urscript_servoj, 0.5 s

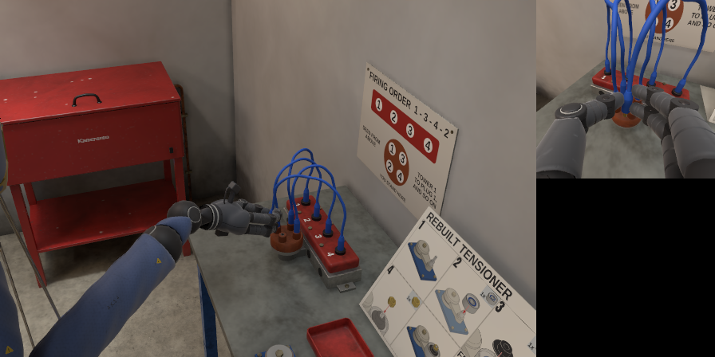R joints 1 46 -35 122 9 -39 130, 725 -209 1022, 88 25 -40, 27 -96 -1, 8, tips 0 -13 176, 15 17 178, -15 17 178. Torso joints 935. Base. Camera 231 -1244 1865, 36 76 -54, 90 -43 1
servoj([0.0195, 0.7970, -0.6143, 2.1350, 0.1527, -0.6789, 2.2649])
rq_move(242)
set_thumb([0.000, -0.013, 0.176])
set_index([0.015, 0.017, 0.178])
set_middle([-0.015, 0.017, 0.178])
set_torso([0.935])
set_base([0.000, 0.000, 0.0000])

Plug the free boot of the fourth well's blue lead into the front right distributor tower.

servoj([0.0446, 0.8213, -0.6162, 2.0407, 0.1122, -0.4643, 2.2264])
rq_move(255)
set_thumb([0.000, 0.000, 0.170])
set_index([0.015, 0.007, 0.174])
set_middle([-0.015, 0.007, 0.174])
set_base([0.000, 0.000, -0.0002])
